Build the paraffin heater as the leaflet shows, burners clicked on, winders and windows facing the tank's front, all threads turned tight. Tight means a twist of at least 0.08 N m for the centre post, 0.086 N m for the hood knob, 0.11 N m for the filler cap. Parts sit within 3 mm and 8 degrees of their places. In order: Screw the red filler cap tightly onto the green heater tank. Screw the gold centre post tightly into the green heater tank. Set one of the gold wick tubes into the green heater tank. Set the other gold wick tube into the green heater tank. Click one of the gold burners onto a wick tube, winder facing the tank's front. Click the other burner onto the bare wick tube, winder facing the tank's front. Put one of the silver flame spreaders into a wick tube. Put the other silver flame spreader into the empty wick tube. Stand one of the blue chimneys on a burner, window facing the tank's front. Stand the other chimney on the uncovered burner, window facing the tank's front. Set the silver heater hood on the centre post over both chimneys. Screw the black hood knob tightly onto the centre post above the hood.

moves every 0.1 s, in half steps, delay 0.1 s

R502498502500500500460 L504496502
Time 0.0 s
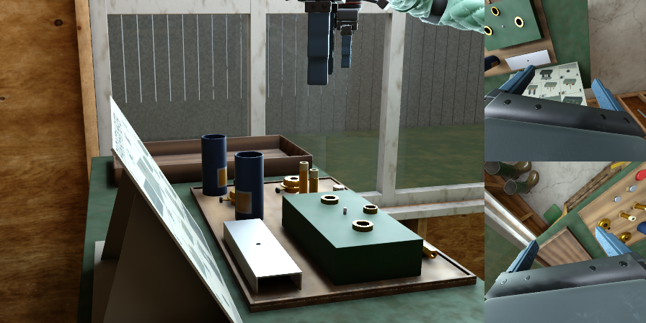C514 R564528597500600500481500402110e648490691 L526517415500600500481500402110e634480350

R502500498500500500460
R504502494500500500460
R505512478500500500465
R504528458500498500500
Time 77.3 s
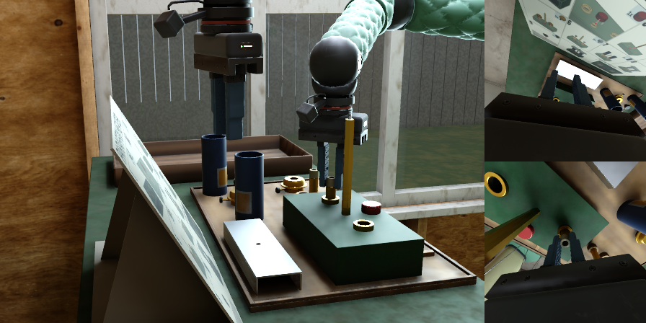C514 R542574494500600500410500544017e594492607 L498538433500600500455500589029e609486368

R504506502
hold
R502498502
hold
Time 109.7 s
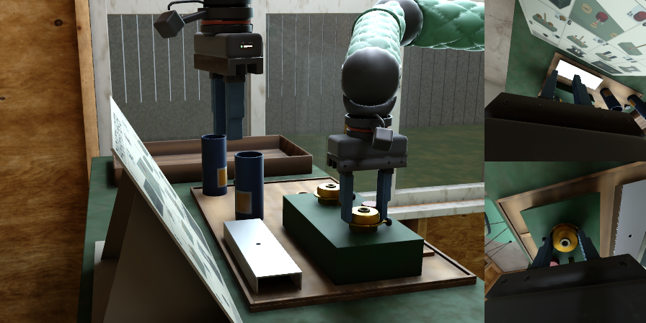C514 R550576460500600500403500474048e591501579 L498538433500600500455500589029e608486369

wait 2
R504494502498498500512
hold
R504494502500500500500
hold
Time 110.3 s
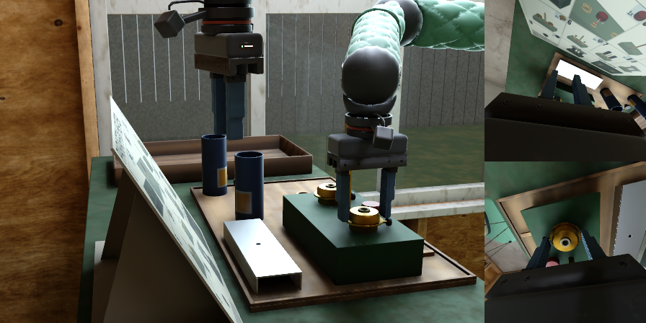C514 R550576460500600499404500474060e591501580 L498538433500600500455500589029e608486368

R502496500
R502492502
R504480500
R508464498
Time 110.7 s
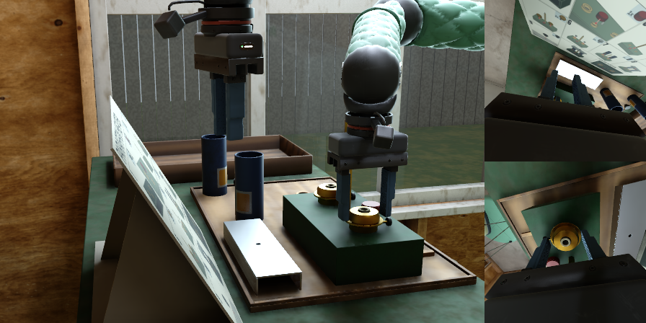C514 R550576460500600499403500474060e591500580 L498538433500600500455500589029e608486369

R522454493
R543452486500502500500
R561464489500504500500
R570478501500504500500
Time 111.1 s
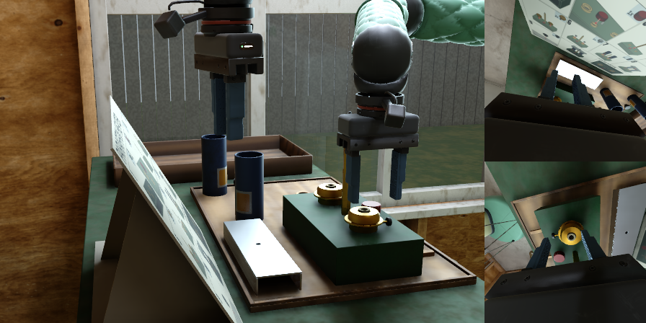C514 R555567458500600499403500475060e591495579 L498538433500600500455500589029e608486368

R565490529500506500478
R549502566500510500500
R538508598500512500500
R529512611500512498500
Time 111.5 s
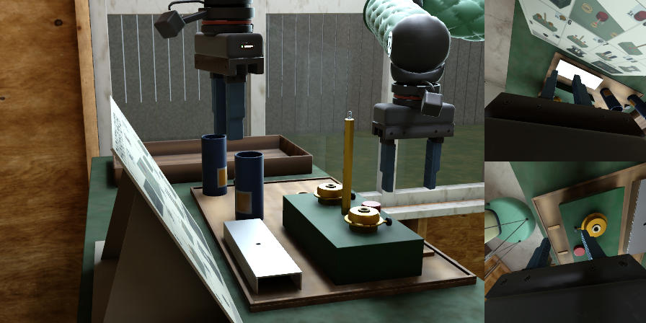C514 R568565464500600499402500480060e592492588 L498538433500600501455500589029e608486369

R527514617500512498500
R527516619500512500500e519504605
R525514617500512500500
R521514613502512498500
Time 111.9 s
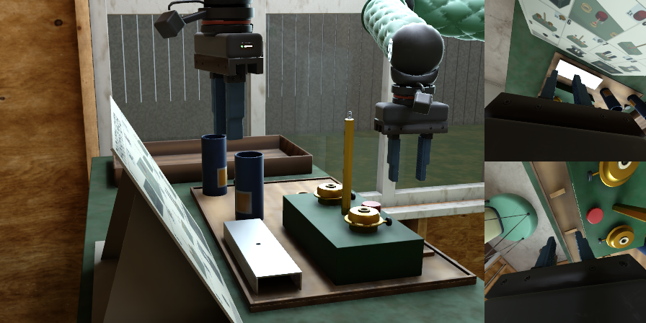C514 R574569489499600499401499489038e595491613 L498538433500600500455500589029e608486368

R507518608502510498500
R485524597500508500500
R462532586500506500500
R439536573500504498500
